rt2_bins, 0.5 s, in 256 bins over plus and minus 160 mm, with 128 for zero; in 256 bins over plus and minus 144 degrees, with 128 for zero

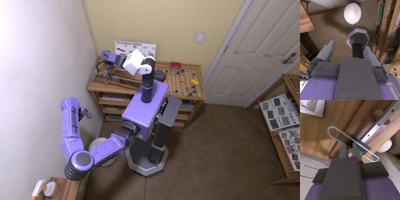R 613 -373 101, 0 0 -100, -85 53 0, 18. L 379 251 323, 0 0 -100, 0 -100 0, 94. Base. Camera -140 479 1233, 18 -53 -83, -91 -41 6

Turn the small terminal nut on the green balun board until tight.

0 128 129 128 128 128 128 166 128 128 128 128 128 128 0 128 128 128
